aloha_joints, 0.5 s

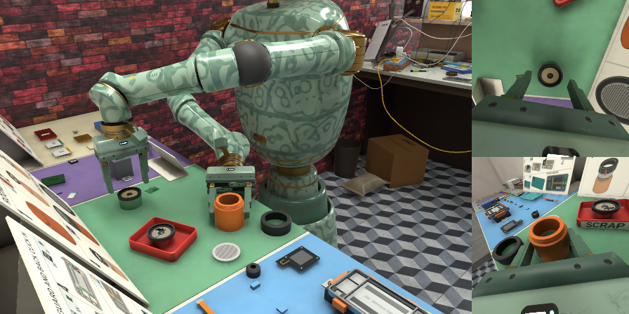R joints 79 -14 -109 74 -1 -50 -68, 498 287 31, 62 73 -27, 76 -65 -1, 63. L joints 107 6 -110 53 134 -93 155, 629 72 61, 0 0 -100, 99 -12 0, 72. Torso joints 250. Base. Camera 902 844 478, -55 -72 -42, -78 62 -3
[1.863, 0.108, -1.924, 0.925, 2.331, -1.619, 2.704, 0.65, 1.380, -0.246, -1.896, 1.289, -0.015, -0.868, -1.180, 0.57, 0.250, 0.000, 0.000, 0.000]

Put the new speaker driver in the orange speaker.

[1.827, 0.095, -1.926, 0.903, 2.302, -1.591, 2.689, 0.65, 1.380, -0.246, -1.896, 1.289, -0.014, -0.868, -1.181, 0.49, 0.250, 0.000, 0.000, 0.000]
